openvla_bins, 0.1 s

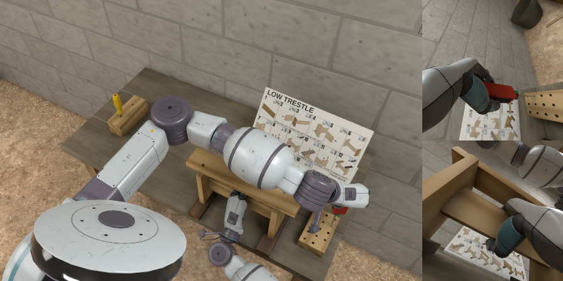R 130 167 1315, 47 -55 69, 6 -76 -65, 23, tips 22 30 149, 31 80 151, 7 66 152. L 404 171 1111, 14 12 98, -99 2 14, 35, tips 21 -26 153, 30 -82 155, 6 -82 154. Base. Camera 1222, -4 -64 -77

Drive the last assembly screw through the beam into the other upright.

128 128 128 128 128 128 17 128 128 128 128 128 128 128 128 128 128 129 129 128 128 128 43 128 128 128 128 128 128 128 128 128 128 128 128
